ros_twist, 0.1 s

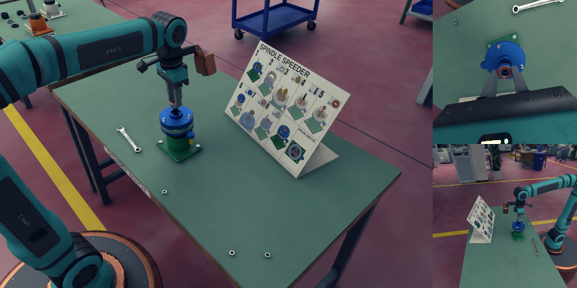R 516 113 200, 0 0 -100, 0 100 0, 31. Camera 118 -678 789, 43 61 -66, 82 -58 -1

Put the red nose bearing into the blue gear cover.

twist: {linear: {x: -0.001, y: 0.001, z: -0.027}, angular: {x: 0.00, y: 0.00, z: 0.00}}
gripper: {position: 0.021}
